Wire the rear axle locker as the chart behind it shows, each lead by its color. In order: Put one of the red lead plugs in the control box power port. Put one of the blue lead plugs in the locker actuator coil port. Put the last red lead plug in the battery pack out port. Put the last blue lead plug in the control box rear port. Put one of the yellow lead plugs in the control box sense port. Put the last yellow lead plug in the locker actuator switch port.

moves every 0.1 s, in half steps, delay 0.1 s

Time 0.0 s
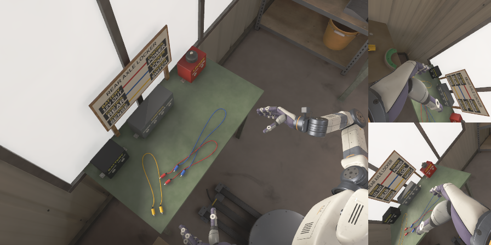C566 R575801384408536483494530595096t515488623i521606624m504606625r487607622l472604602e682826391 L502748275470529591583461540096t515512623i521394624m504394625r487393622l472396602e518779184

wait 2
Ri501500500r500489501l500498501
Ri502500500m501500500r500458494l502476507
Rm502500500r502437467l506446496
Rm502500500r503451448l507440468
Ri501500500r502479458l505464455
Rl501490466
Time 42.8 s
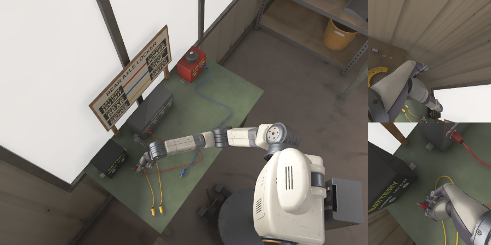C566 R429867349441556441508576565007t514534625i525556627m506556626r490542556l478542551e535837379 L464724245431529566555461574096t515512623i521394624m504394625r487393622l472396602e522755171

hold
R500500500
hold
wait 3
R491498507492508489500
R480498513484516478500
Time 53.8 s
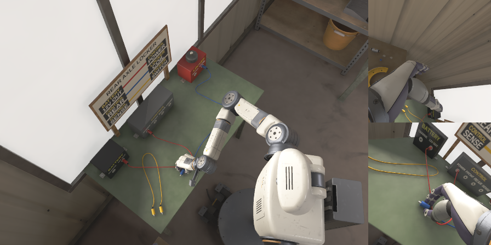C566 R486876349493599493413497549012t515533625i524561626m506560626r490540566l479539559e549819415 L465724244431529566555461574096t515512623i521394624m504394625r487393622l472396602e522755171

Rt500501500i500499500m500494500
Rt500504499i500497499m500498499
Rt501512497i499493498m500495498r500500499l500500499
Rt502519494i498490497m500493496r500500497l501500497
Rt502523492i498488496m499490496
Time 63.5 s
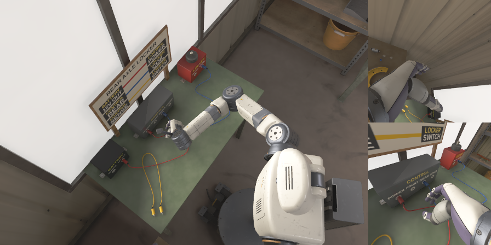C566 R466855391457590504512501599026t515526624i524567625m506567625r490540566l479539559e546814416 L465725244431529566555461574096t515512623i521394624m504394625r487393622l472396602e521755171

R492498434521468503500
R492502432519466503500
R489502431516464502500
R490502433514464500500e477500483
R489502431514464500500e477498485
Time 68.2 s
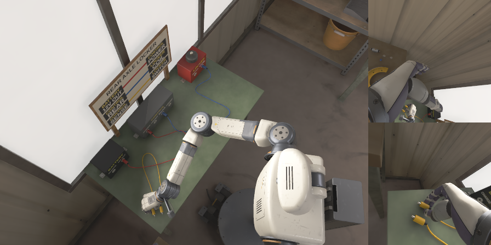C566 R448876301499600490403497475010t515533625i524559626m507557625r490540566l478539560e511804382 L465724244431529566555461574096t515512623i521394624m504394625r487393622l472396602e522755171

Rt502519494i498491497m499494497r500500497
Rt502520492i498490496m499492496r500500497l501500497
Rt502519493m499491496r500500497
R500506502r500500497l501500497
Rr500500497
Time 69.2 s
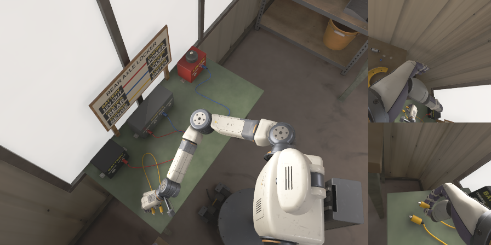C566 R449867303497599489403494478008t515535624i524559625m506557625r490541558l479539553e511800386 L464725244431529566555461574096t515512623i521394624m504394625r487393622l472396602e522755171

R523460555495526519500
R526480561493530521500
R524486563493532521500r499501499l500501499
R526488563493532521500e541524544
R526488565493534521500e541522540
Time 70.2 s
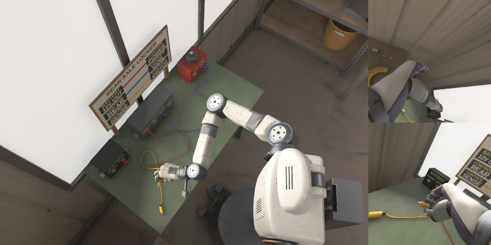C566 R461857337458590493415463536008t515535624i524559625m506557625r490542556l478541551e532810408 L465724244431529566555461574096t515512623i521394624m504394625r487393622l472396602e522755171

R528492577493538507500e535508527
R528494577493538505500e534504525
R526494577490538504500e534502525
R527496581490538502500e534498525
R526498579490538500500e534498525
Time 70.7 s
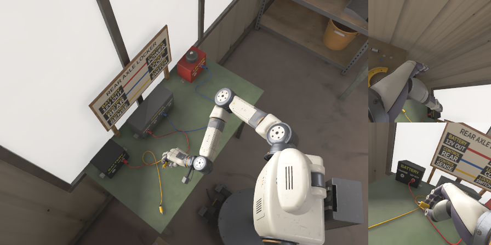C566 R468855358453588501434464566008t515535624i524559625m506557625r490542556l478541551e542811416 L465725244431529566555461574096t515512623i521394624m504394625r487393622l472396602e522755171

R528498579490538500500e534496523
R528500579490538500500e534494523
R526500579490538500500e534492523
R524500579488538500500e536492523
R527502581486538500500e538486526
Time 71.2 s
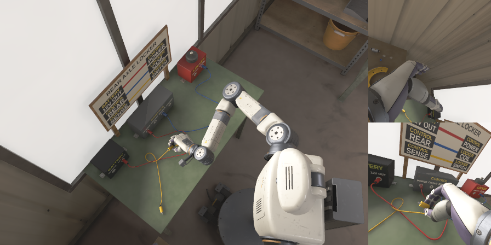C566 R475855379454588508460472587008t515535624i524559625m506557625r490542556l478541551e551809422 L465724244431529566555461574096t515512623i521394624m504394625r487393622l472396602e522755171

R527504581484536498500
R526506577480534499500
R526506575476532500500
R525506573474530502500
R523508571474528502500
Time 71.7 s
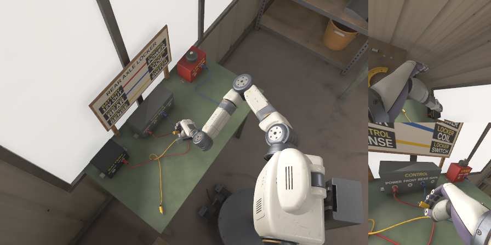C566 R482856398456590504489490599008t515535624i524559625m506557625r490542556l478541551e564803429 L465724244431529566555461574096t515512623i521394624m504394625r487393622l472396602e522755171

R523508569472526500500e549458527
R521508568470524501500
R520508566468524503500
R522510563468524503500
R519512560468522503500
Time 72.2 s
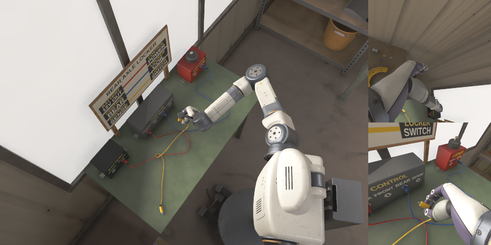C566 R488859415453588490511517598008t515535624i524559625m506557625r490542556l478541551e577793435 L464724244431529566555461574096t515512623i521394624m504394625r487393622l472396602e522755171

R513516557470522503500
R505520548470522503500
R496526537470520503500
R490524524474516502500
R490520514482510501500
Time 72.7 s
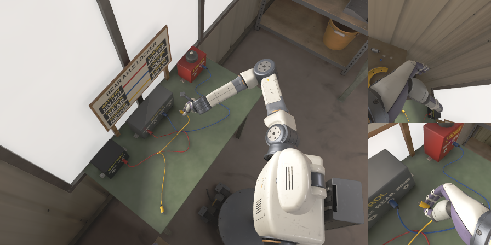C566 R488864426448582476527543586008t515535624i524559625m506557625r490542556l478541551e582789436 L465724244431529566555461574096t515512623i521394624m504394625r487393622l472396602e522755171

R493512507490506502500
hold
hold
hold
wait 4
R489500508493508491500
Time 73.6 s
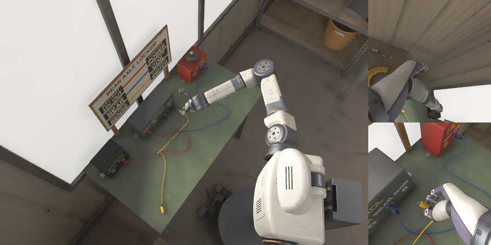C566 R487866427447580474529547584008t515535624i524559625m506557625r490542556l478541551e581789436 L465724244431529566555461574096t515512623i521394624m504394625r487393622l472396602e522755171

R476500516487514482500
R465498524482518476500
R460500526482518474500
R460498528482520472500
R463498524482518476500e428518479
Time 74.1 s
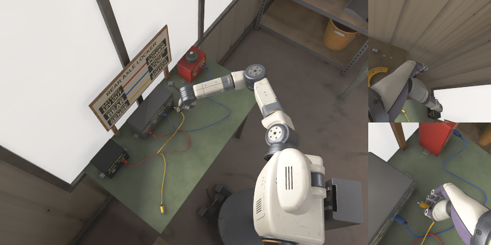C566 R479866432459586469551550570008t515535624i524559625m506557625r490542556l478541551e568796432 L464725244431529566555461574096t515512623i521394624m504394625r487393622l472396602e522755171

R474498516490512485500
R483500511497504494500
R491500507
R491500507
R487498508
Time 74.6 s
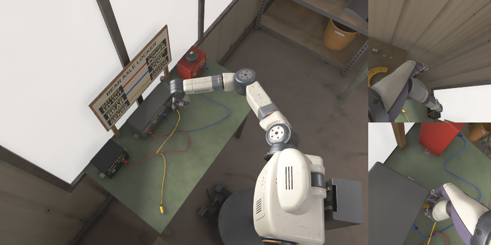C566 R475866435463587466558550565008t515535624i524559625m506557625r490542556l478541551e560798430 L465724244431529566555461574096t515512623i521394624m504394625r487393622l472396602e522755171

R485496506502502502500
R481494507
R479494509503502504500
R475494510
R473494510
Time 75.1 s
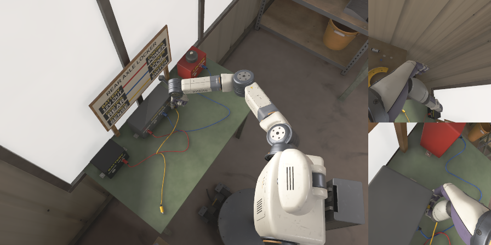C566 R473865437463587468558549565008t513535624i524559625m506557625r490542556l478541551e557798429 L465724244431528566555461574096t515512623i521394624m504394625r487393622l472396602e522755171

R475496508
hold
hold
hold
hold
R488496504
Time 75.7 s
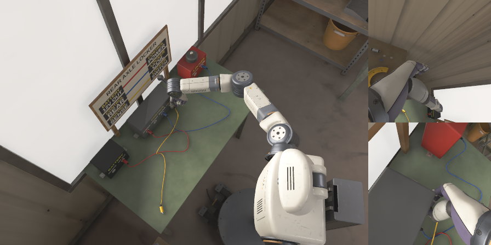C566 R472865437463587468559549564007t512537624i524560625m505559626r490542556l478541551e556798428 L465724244431528566555462574096t515512623i521394624m504394625r487393622l472396602e522755171

R498500502501498504500
R502502500498498502500
R506502497t503513496i499491498m500493497
R506502497t500505498i499497499m500498499
R506502497t499499500i499501500m499501500
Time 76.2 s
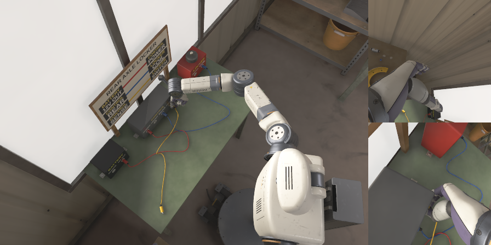C566 R473865437462587467558550565008t514536624i524560626m506558625r490542556l478541551e558798429 L464725245431529566555461574096t515512623i521394624m504394625r487393622l472396602e522755171

Rt499498500i499504500m499504500
Rt498496500i500506500m500506500
Rt500492500i500508500m500508500r500500503l500500503
Ri500504500m501506500r500499504l500499503
Rr500498507l501498506
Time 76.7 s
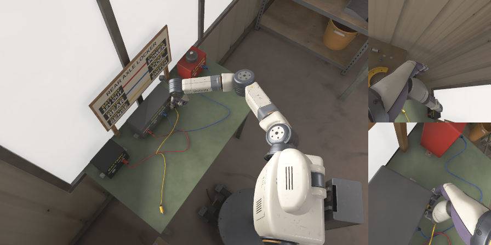C566 R474865436462587467558550565025t514528624i523568626m506566625r490542559l478541553e559798430 L465725244431529566555461574096t515512623i521394624m504394625r487393622l472396602e522755171

R500498500t501499500
R512484498r500501503l500500503
R524470496500498500500r500500502l500500502
R532458485508494501500r500500502
R532454469519488503500
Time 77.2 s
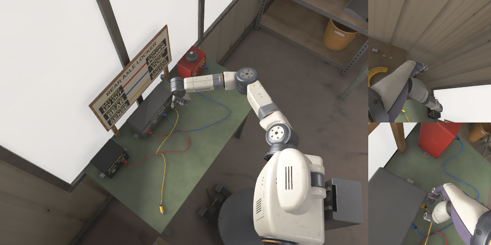C566 R478860435463587468556549567026t515526624i523568626m506568625r490541565l478539559e563795432 L464724245431529566555461574096t515512623i521394624m504394625r487393622l472396602e522755171

R517462453527482504500l501500501
R504476445531480503500
R493486442531480505500
R491488443531478505500
R493488442531478505500e476506492
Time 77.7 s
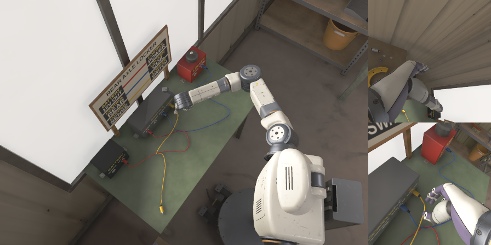C566 R479854422463592486541530586026t515526624i523568626m506568625r490541566l479539560e564794432 L464725244431529566555461574096t515512623i521394624m504394625r487393622l472396602e522755171

R493488442531478505500
R493488440531478505500
R492490436531476503500
R492488434529474504500
R492488434527472506500
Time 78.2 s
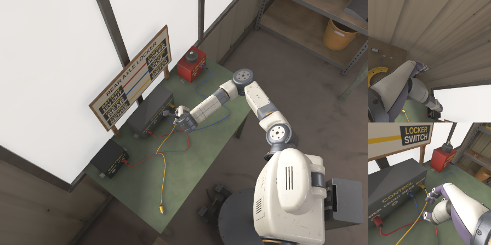C566 R477850407461592503521505598026t515526624i523568626m506568625r490541566l479539560e557798429 L464725244431529566555461574096t515512623i521394624m504394625r487393622l472396602e522755171

R494488432525472504500
R493488430525470504500e463508481
R491488427523468503500
R491488427518466501500
R493490426516464500500
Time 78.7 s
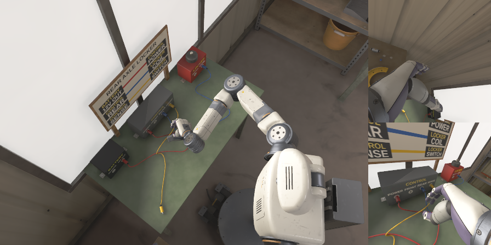C566 R475847389456589511493485599026t515526624i523568626m506568625r490541566l479539560e548801424 L464725244431529566555461574096t515512623i521394624m504394625r487393622l472396602e522755171

R492488424514462500500
R490488423512462500500e469502481
R490490425512464500500e467498481
R490492425512462500500e469498481
R490490425510462498500e471498480
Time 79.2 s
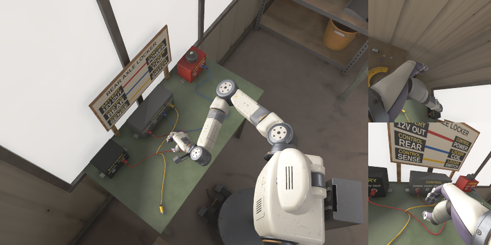C566 R472844369453588506461473588026t515526624i523568626m506568625r490541566l479539560e539802418 L464725244431529566555461574096t515512623i521394624m504394625r487393622l472396602e522755171

R490490425508462499500e471496480
R490492425508462499500e471496480
R490492425510462496500e471494480
R489492427508462497500e473492480
R491494427507462495500e473490480
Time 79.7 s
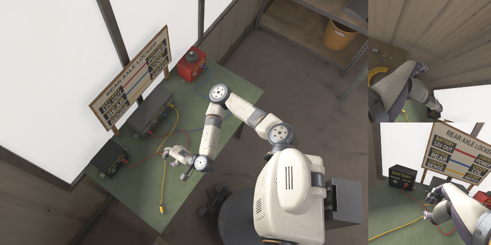C566 R469842349455589497434468568026t515526624i523568626m506568625r490541566l479539560e531801413 L464724244431529566555461574096t515512623i521394624m504394625r487393622l472396602e522755171

R491494427507462493500e472490478
R489494427507462491500e472488478
R489494427507462491500e470484476
R489494431506462489500e472482478
R487496431506464489500e472484476
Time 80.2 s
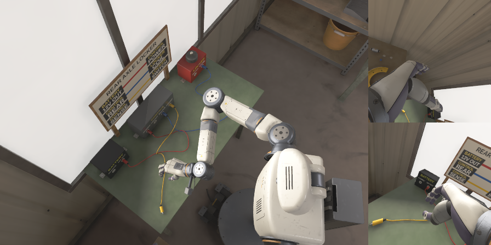C566 R467841330464593490413471539026t515526624i523568626m506568625r490541566l479539560e524797407 L464725244431529566555461574096t515512623i521394624m504394625r487393622l472396602e522755171

R488496433506464487500e471480472
R490496433508464485500e469478470
R490496433508464485500e469476468
R488498435506466485500e471478468
R487502441506466485500
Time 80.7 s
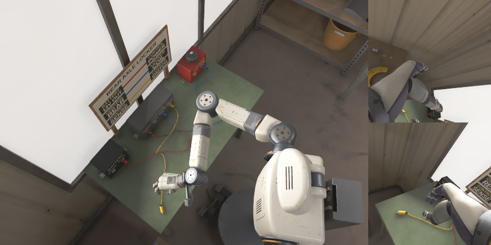C566 R464840312481597487402482507026t515526624i523568626m506568625r490541566l479539560e516792399 L464725244431529566555461574096t515512623i521394624m504394625r487393622l472396602e522755171

R488508447507464483500
R488518461508466485500
R486526478506470485500
R489524492502478488500
R493518497501484492500
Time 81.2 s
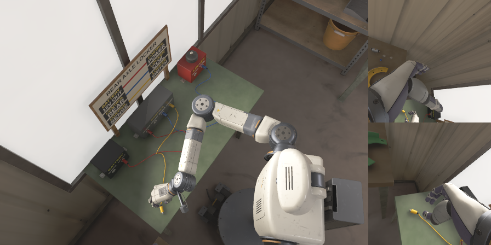C566 R462845304498599489402496479026t515526624i523568626m506568625r490541566l479539560e512789394 L464725244431529566555461574096t515512623i521394624m504394625r487393622l472396602e522755171

R498510498
hold
R500500500500500500500
hold
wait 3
R498514500
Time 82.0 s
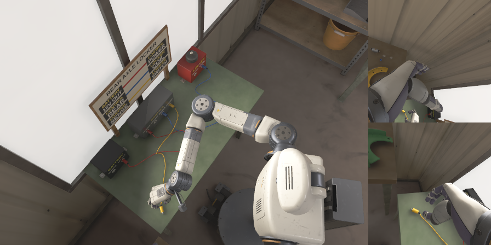C566 R461846304500599490403497476026t515526624i523568626m506568625r490541566l479539560e512789394 L465725244431529566555461574096t515512623i521394624m504394625r487393622l472396602e522755171

R498534500500498500500e502512498
R498558500502496500500e503524495
R496572501502496500500e505534493
R496576501500496500500e507540491
R498574502e509538493
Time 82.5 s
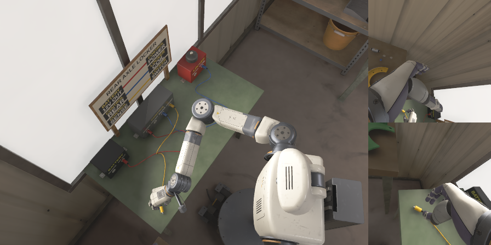C566 R461861304500600490404498473026t515526624i523568626m506568625r490541566l479539560e513796392 L464725244431529566555461574096t515512623i521394624m504394625r487393622l472396602e522755171

R498554502500498500500
R500536502
R500516500
R500506500
hold
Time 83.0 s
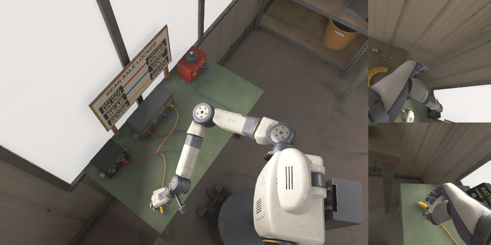C566 R460869304500600490404498472026t515526624i523568626m506568625r490541566l479539560e514800391 L465725244431529566555461574096t515512623i521394624m504394625r487393622l472396602e522755171

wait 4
R492512499
R484524498500498502500
R486530498
R492528499t500505500i500494500m500495500
R498522500
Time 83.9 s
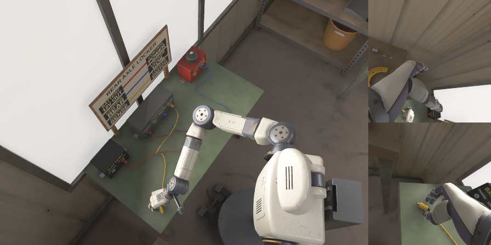C566 R458874304500600491404497471024t515528624i523566626m506566625r490541566l479539560e514803389 L464725244431529566555461574096t515512623i521394624m504394625r487393622l472396602e522755171

R500516500i500494500m500495500
R500508500t500504500i500494500m500495500
R500506502t500504500i500494500m500495500
Rt500505500i500493499m500495500
Rt501500500i500499499m500495500
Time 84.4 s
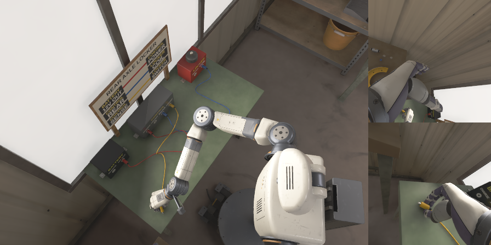C566 R458876304500600490404497471011t515532625i524558626m506558625r490541566l479539560e514804389 L465724244431528566555461574096t515512623i521394624m504394625r487393622l472396602e522755171

Rm500495500
Rm500497500
Rt501510498i499494499m500498499l500500499
Rt501518495i499491498m500496497r500500497l500500497
Rt502523492i498489496m499493496l501500497
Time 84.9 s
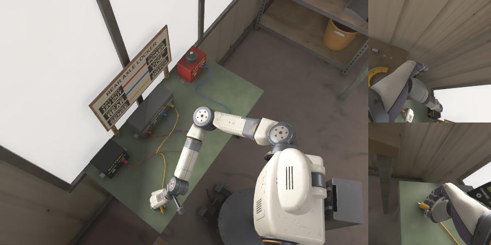C566 R458876304500600490404497471009t515532625i524557626m506555625r490541565l479539558e514804389 L465724244431529566555461574096t515512623i521394624m504394625r487393622l472396602e522755171

Rt502521493r500500497
Rm499492496r500500497l501501498
R500494500l501500498
R500474502r500500497l500500498e495480507
R504450512498506502500l500500498e499472522
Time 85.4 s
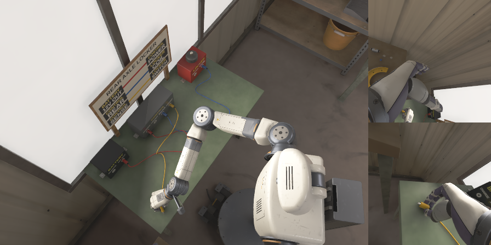C566 R458874304500600491404497471008t515533624i524557626m506555625r490541560l479539555e514803389 L464725244431529566555461574096t515512623i521394624m504394625r487393622l472396602e522755171

R513432532497512509500r500501497l500500498e513474543
R525440557498520514500e532488560
R534460576497528519500r500501498l500501498e547504568
R539482585497532521500e557518566
R540488587497534523500e562522563
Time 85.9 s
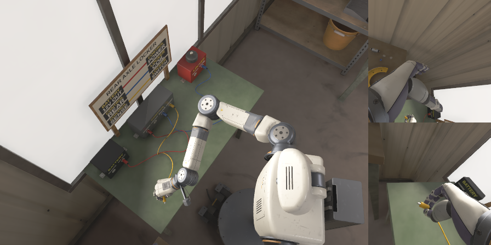C566 R464862319485598490402484491008t515534624i524557626m506555625r490542557l478540552e523801404 L465724244431529566555461574096t515512623i521394624m504394625r487393622l472396602e522755171

R540488587497534523500r500501499l500501499e563520557
R540490589497534521500e565518553
R542490591497534519500e566512550
R543490595497536519500e566506546
R543492597498536516500
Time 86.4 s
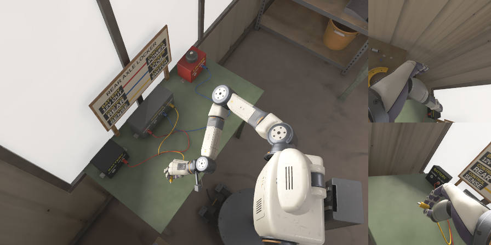C566 R474858342464593495409466521008t515533624i524557626m506555625r490542556l478541551e540805418 L465724244431529566555461574096t515512623i521394624m504394625r487393622l472396602e522755171

R542492599500538512500
R542492601500538510500e562492537
R542494603499538508500e560484535
R545494604497540507500e560480533
R545494606496540503500e559474531
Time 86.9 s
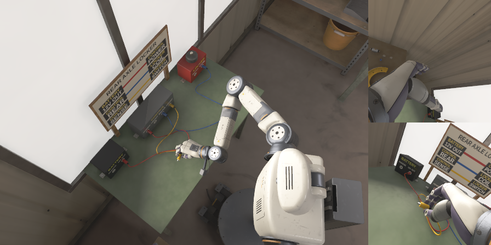C566 R485856369456589507425458551008t515534624i524557626m506555625r490542556l478541551e557802427 L465725244431529566555461574096t515512623i521394624m504394625r487393622l472396602e522755171

R545496606496540503500
R543498605498540502500
R543498605496540501500
R541498607496538501500
R543500609494538501500
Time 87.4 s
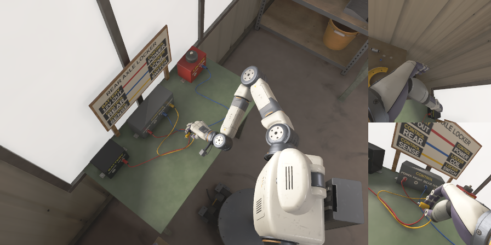C566 R497855397459589519448460575008t515533624i524557626m506555625r490542556l478541551e573794434 L464724244431529566555461574096t515512623i521394624m504394625r487393622l472396602e522755171

R543502609494540501500
R543502607492540501500
R543504605488538502500
R543506607484536504500
R543506605481534505500
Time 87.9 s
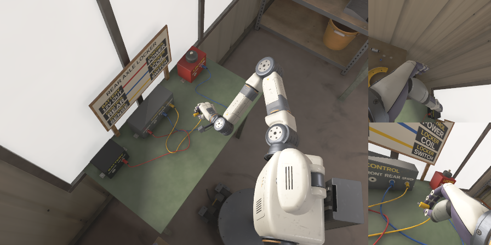C566 R509856425465590524478467592008t515533624i524557626m506555625r490542556l478541551e588782437 L464725244431529566555461574096t515512623i521394624m504394625r487393622l472396602e522755171

R540506603479532505500
R540506599475530506500
R539506593473528508500
R538508591471528509500e547462493
R536510590471526509500e541472492
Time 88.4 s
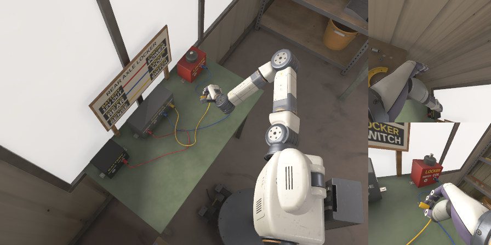C566 R519858450464592512505489599008t515533624i524557626m506555625r490542556l478541551e601770436 L464725244431529566555461574096t515512623i521394624m504394625r487393622l472396602e522755171

R534508588471526511500
R531510584471524511500
R528516579469524509500
R516520562471524509500
R501524544473522508500
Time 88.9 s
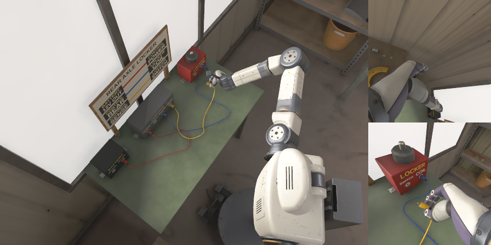C566 R526862470456590497527517595008t514533624i524557626m506555625r490542556l478541551e606766434 L465724244431529566555461574096t515512623i521394624m504394625r487393622l472396602e522755171

R490526528477518508500
R488520516483514507500
R493512507490508504500
R498504502
hold
